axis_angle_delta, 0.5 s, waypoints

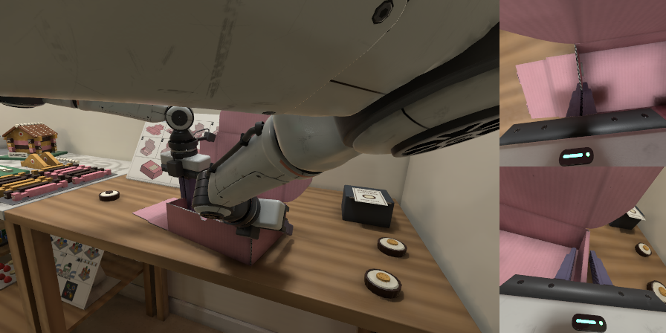R 662 -170 27, 83 -6 -56, 3 -99 16, 34. L 609 64 16, 11 0 -99, 2 -100 0, 2. Base. Camera 181 -379 301, 83 51 -24, 53 -84 4

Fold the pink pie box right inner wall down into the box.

right position: 0.4 0.1 -1.5; rotation: 0.85 -0.46 -0.27 5.7; gripper: 2.0
left position: 0.0 -0.1 -1.2; rotation: 0.05 0.78 -0.62 0.4; gripper: 0.0
base: 0.0 0.0 0.0
